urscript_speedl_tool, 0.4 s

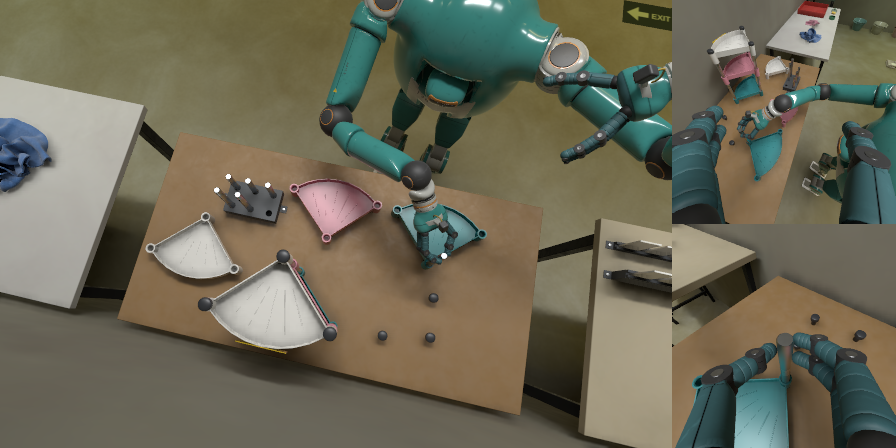R 272 1008 142, 37 57 -73, -88 -3 -47, 16, tips 0 -17 145, 12 17 147, -12 16 146. L 399 630 335, -81 58 -8, -9 1 100, 126, tips 0 75 145, 12 -74 147, -12 -74 147. Base. Camera 1208, -1 98 22, 100 1 0

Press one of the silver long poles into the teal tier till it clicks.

speedl(in_tool([0.069, 0.025, -0.049, 0.00, 0.00, 0.00]), a=5) # right
rq_move(195) # right
set_thumb([0.000, -0.013, 0.000]) # right
set_index([0.000, 0.010, 0.000]) # right
set_middle([0.000, 0.010, 0.000]) # right
speedl(in_tool([0.000, 0.000, 0.000, 0.00, 0.00, 0.00]), a=5) # left
rq_move(0) # left
set_thumb([0.000, 0.000, 0.000]) # left
set_index([0.000, 0.000, 0.000]) # left
set_middle([0.000, 0.000, 0.000]) # left
set_base([0.000, 0.000, 0.000])
